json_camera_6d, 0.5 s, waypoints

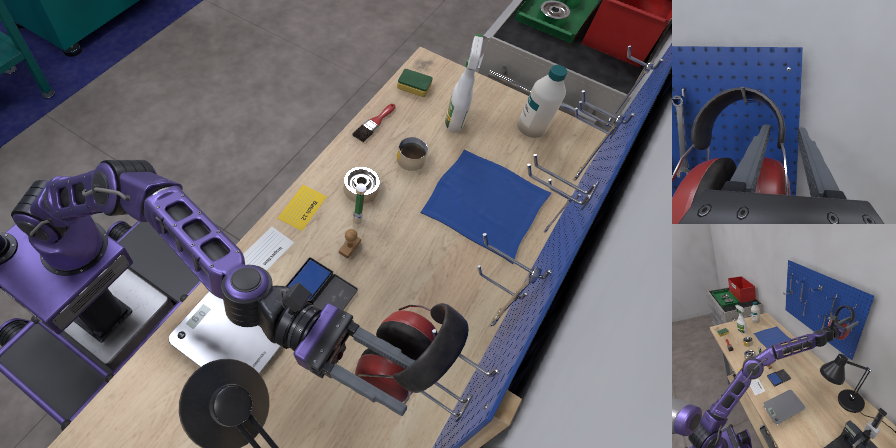R 85 196 646, 84 40 -36, -53 74 -41, 40. Camera 1174, 3 -54 -84
{"arm": {"position": [0.085, 0.196, 0.646], "rotation": [-0.103, -0.538, -0.837, -0.531, 0.741, -0.411], "gripper": 0.040}}

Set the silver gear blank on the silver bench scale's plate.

{"arm": {"position": [0.029, 0.147, 0.673], "rotation": [-0.059, -0.563, -0.824, -0.470, 0.744, -0.474], "gripper": 0.040}}
